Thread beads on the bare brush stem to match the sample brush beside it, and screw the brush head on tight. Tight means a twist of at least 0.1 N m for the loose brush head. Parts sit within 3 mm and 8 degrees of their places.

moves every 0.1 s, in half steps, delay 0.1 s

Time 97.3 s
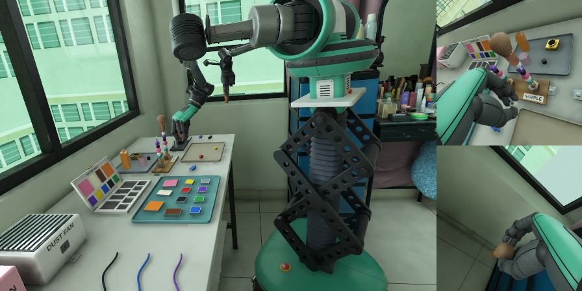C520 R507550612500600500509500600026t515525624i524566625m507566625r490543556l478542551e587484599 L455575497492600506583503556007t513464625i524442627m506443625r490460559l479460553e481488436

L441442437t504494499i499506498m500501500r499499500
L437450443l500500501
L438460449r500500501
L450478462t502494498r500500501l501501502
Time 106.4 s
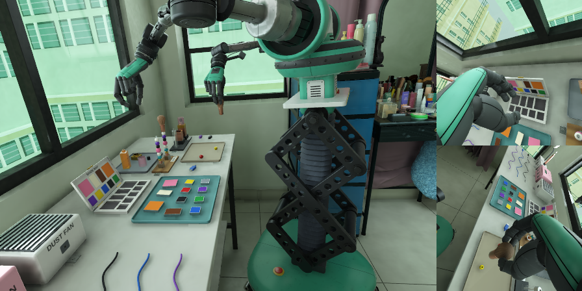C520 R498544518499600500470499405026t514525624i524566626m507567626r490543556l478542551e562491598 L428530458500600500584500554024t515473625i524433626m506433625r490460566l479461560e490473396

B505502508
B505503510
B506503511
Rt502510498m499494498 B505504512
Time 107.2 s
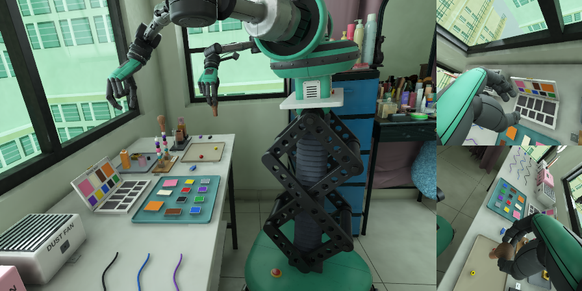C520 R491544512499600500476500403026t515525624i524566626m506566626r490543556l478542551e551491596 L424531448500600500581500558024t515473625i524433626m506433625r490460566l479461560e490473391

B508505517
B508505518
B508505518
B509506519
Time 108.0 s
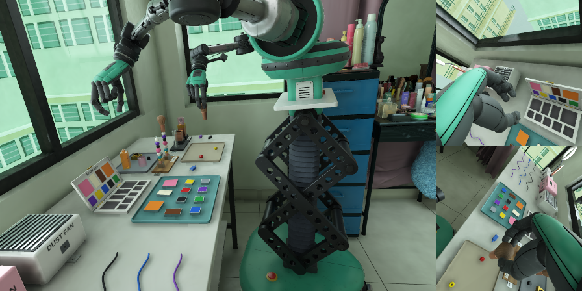C520 R480544502500600500486500401026t515525624i524566626m506566625r490543556l478542551e532491592 L420531432500600500575500566024t515473625i524433626m506433625r490460566l479461560e492473381

B509506518
B508505518
B508505517
B508505517
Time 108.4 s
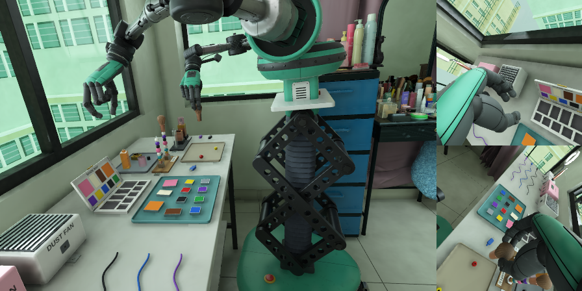C520 R475544497499600500491500400026t515525624i524566626m506566625r490543556l478542551e522491589 L419531423500600500571500570024t515473625i524433626m506433625r490460566l479461560e493473376

B508505516
B507504514
B506504513
B506504512
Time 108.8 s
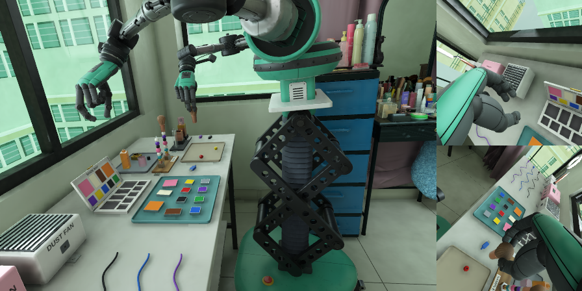C520 R471544491500600500495500400026t515525624i524566625m506566625r490543556l478542551e513491586 L418531416500600500568500573024t515473625i524433626m506433625r490460566l479461560e494473372

B505503511
B504502509
B503502508
B503502506
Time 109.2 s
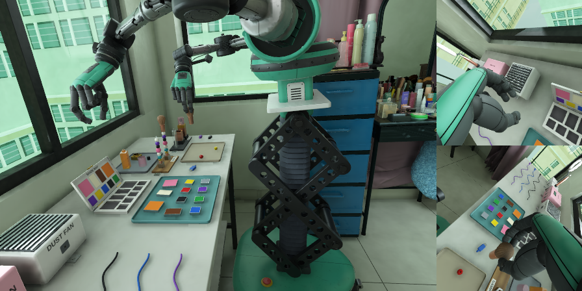C520 R468544488500600500498500400026t515525624i524566626m506566625r490543556l478542551e508491583 L418531410500600500566500575024t515473625i524433626m506433625r490460566l479461560e496473369

B503501504
B502501503
hold
hold
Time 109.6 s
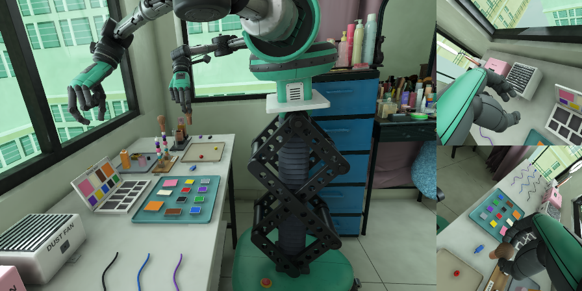C520 R467544486500600500500500400026t515525624i524566626m506566625r490543556l478542551e505491582 L418531408500600500565500576024t515473625i524433626m506433625r490460566l479461560e496473368

hold
hold
hold
Rt500510498i499494498
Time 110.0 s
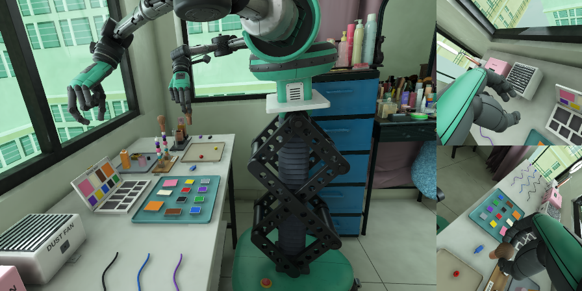C520 R467544486499600500500500400026t515525624i524566626m506566625r490543556l478542551e505491582 L418531408500600500565500576024t515473625i524433626m506433625r490460566l479461560e496473368

hold
hold
hold
hold
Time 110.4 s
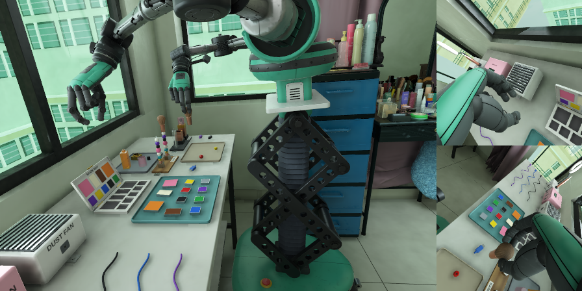C520 R467544486499600500500500400026t514525624i524566625m506566625r490543556l478542551e505491582 L418531408500600500565500576024t515473625i524433626m506433625r490460566l479461560e496473368

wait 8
R478502495500490500500
R455504492500478500500
R438504485501470498500
R431504484501468498500
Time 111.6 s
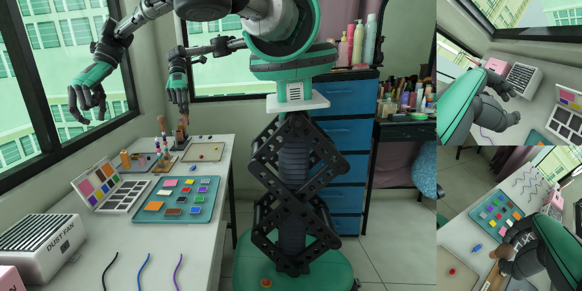C520 R462544485499600500507500400026t514525624i524566625m506566625r490543556l478542551e502492579 L418531408500600500565500576024t515473625i524433626m506433625r490460566l479461560e496473368

R430504483501468498500
R429504485500468500500
R431504486500468500500
R437508487500470500500
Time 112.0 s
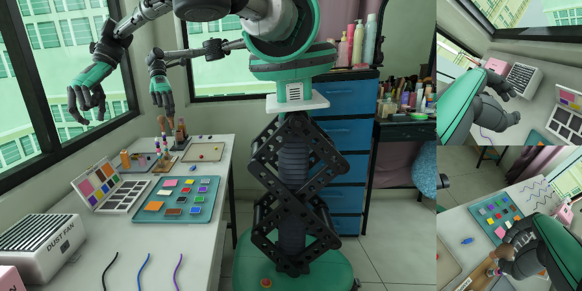C520 R448545482500600500529500404026t514525624i524566625m506566625r490543556l478542551e494495564 L418531408500600500565500576024t515473625i524433626m506433625r490460566l479461560e496473368

R451514490500476500500
R467522494502482501500
R483516498
hold
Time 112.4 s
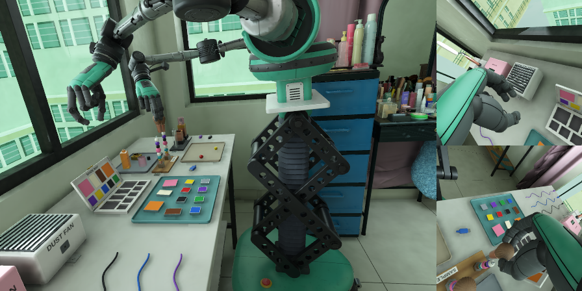C520 R437548480501600500546499411026t514525624i524566625m506566625r490543556l478542551e489496548 L418531408500600500565500576024t515473625i524433626m506433625r490460566l479461560e496473368

hold
hold
R500500500
R496502500
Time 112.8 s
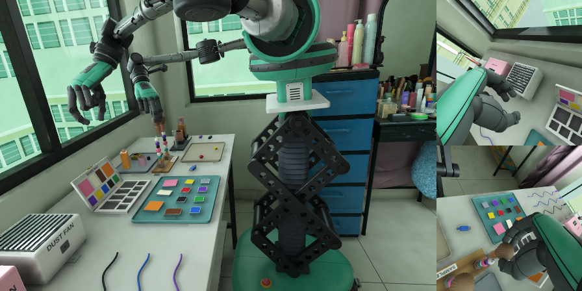C520 R437549480500600500547500412026t514525624i524566625m506566625r490543556l478542551e489497547 L418531408500600500565500576024t515473625i524433626m506433625r490460566l479461560e496473368

R491504500
R489504499
R490504497
R492506498
